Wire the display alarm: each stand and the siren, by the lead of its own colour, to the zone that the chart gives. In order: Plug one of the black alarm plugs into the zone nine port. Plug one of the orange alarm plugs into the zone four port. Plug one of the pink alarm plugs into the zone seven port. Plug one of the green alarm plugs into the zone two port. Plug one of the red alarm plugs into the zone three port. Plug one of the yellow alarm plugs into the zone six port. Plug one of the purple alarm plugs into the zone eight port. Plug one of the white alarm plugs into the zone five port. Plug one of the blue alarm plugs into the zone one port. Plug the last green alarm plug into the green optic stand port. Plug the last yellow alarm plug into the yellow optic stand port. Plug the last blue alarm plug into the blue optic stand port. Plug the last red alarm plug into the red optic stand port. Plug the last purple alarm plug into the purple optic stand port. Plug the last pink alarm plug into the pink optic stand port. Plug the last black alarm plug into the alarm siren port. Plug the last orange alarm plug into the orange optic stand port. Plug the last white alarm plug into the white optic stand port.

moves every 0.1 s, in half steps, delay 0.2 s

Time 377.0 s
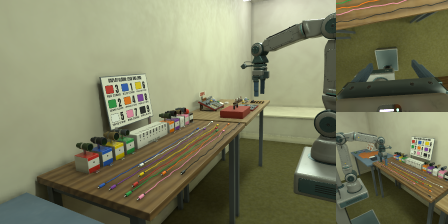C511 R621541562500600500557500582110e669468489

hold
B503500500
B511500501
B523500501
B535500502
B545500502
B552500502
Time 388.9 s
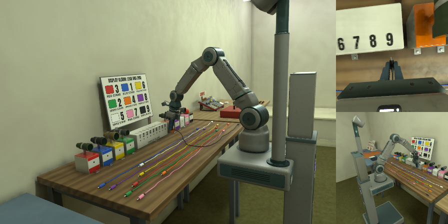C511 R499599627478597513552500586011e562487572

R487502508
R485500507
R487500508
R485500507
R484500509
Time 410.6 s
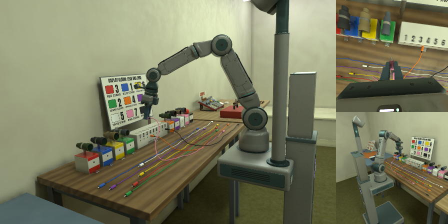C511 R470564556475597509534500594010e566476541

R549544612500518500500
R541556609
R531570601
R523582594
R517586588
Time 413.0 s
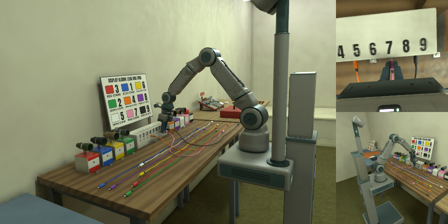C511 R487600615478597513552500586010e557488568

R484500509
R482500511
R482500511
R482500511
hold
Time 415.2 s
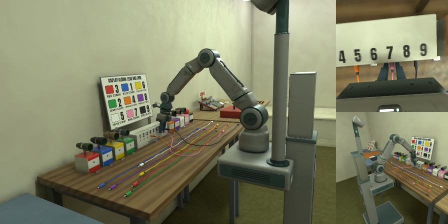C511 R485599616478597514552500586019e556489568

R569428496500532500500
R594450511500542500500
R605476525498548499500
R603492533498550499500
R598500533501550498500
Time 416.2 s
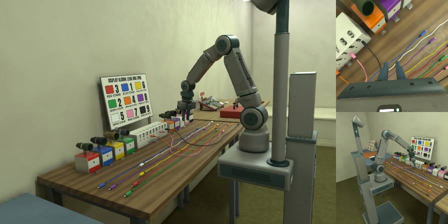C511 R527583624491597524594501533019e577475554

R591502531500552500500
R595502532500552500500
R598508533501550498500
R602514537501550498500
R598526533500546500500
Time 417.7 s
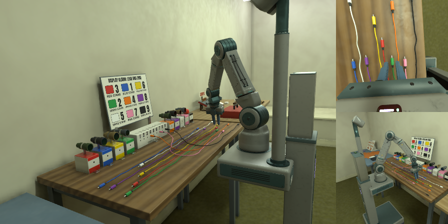C511 R579597641514597522585500447019e577478566

hold
R500520500
R500542500500498500500
R499550502
R500546500
R500532500
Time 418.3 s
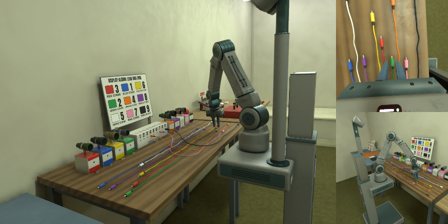C511 R579603641514597522585500448019e576480569

R500518500
hold
R500502500
R500500500
hold
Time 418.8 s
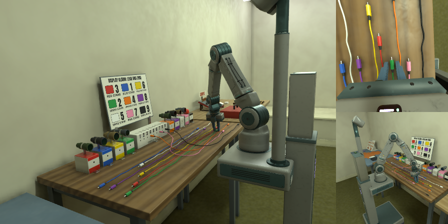C511 R579609641513597522585500447019e573483574

hold
R500500500500500500480
hold
hold
hold
R497488501
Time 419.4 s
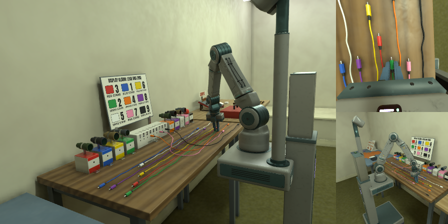C511 R579609641513597522585500447011e573483574

R494468504
R487438506
R478410509e529470453
R462392512500490500500
R446388511500476500500
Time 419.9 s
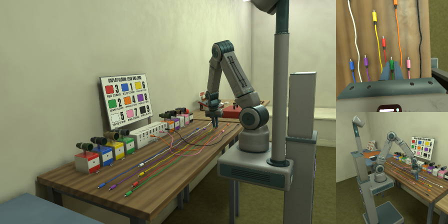C511 R577600642513597522585500448011e575480569

R425398510501466498500
R406412508501458498500
R391430505498454499500
R380446499497450501500
R377462488499448502500
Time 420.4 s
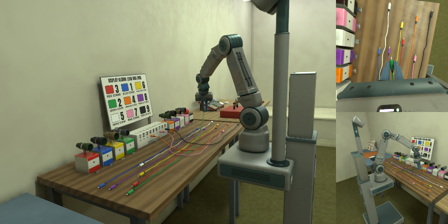C511 R558572645507596525596500473011e582474558

R380472474502446501500
R388480456500446500500
R396488439499446502500
R406496422499446502500
R417504408500446500500
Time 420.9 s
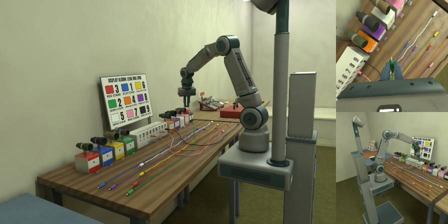C511 R526564637495597525597499522011e578475557

R425510398500448500500
R429514393499448502500
R429516391499450502500
R427522393498454499500
R423534398498460499500
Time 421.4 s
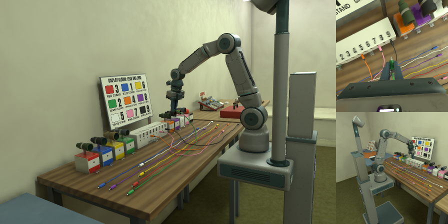C511 R504566611483596520575500567011e578474551

R422548408500468500500
R422564419500478500500
R422578431
R428584446499498502500
R434586458
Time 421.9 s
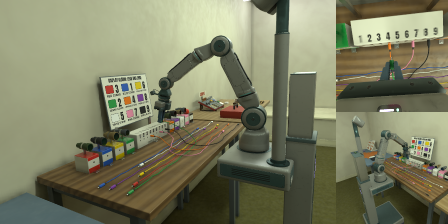C511 R483579586479597513552499586011e568477549

R446574471
R464554481
R479532488
R489516494
R494508498
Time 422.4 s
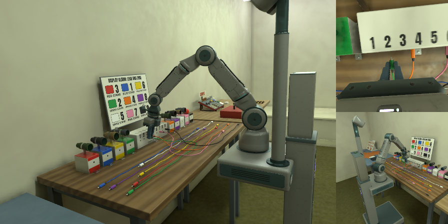C511 R468598577478597513552500586011e549487549

hold
hold
R500500500
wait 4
R496500507
R490502511
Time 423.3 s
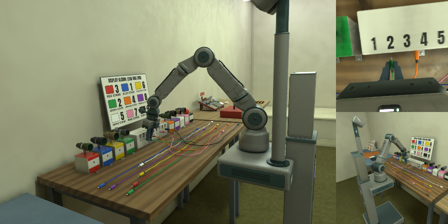C511 R467599576478597513552500586011e547489549

R488502511
R487500508
R487500508
R486500510
R484500509
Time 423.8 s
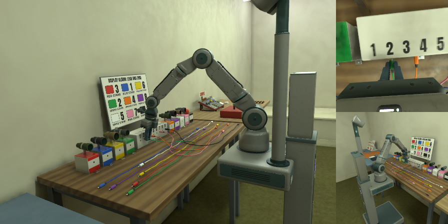C511 R465600578478597513552500586011e545490550

R482500511
R482500511
R482500511
hold
hold
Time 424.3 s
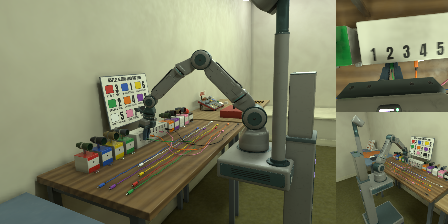C511 R463600579479597513552500586011e544492552

R492500506
R497500501
R500500500
R503500499
hold
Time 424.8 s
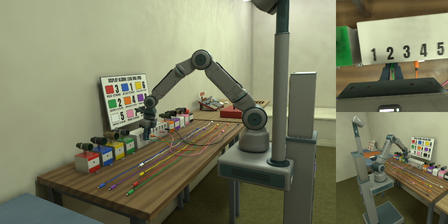C511 R463600579478597513552500586011e544492551

hold
R503500499500500500510
R503500499500500500509
hold
hold
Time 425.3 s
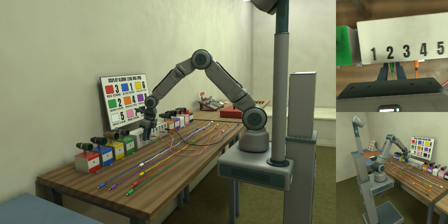C511 R463600579478597513552500586021e544491551

R504490499
R512472496
R528448493500504500500
R546426495500510500500
R569426513500518500500
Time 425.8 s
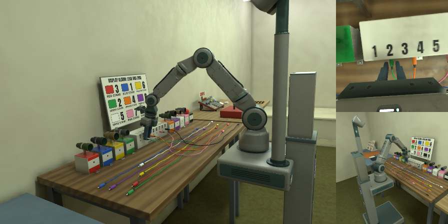C511 R465596579478597513552500585020e546489550

R590450541500526500500
R601476562501532498500
R602494573499536497500
R601502577498540499500
R602504579500542500500
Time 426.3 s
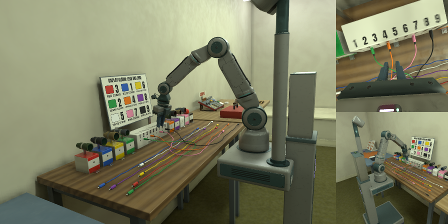C511 R487582588481596518570500572020e564478547

R603502577501544498500
R603502577501546498500
R602502579501548498500
R602502579501548498500
R603502577500548500500
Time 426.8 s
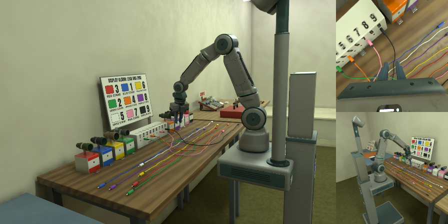C511 R515583609490597524593500538020e574474548

R601502577500548500500
R601502577501546498500
R600502578501544498500
R601502577500544500500
R601502577500542500500
